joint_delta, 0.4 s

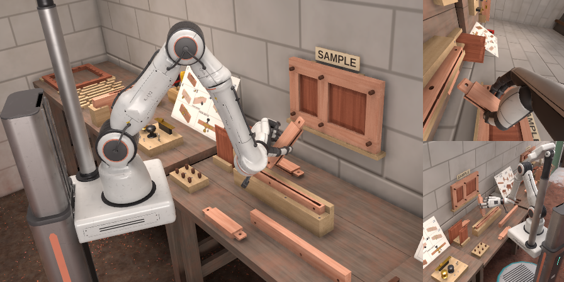R joints 11 35 129 -42 -91 -18, 621 140 229, 85 32 -41, -20 93 31, 43, tips 22 33 177, 34 98 178, 9 99 178, -14 61 79, -31 60 72. Torso joints 561. Base. Camera 100 -1293 1044, 16 87 -46, 97 -23 -10

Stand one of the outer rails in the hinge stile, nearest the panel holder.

R403542601696316264485t503531491i498483496m500486496r500500500l501499501 B500500500
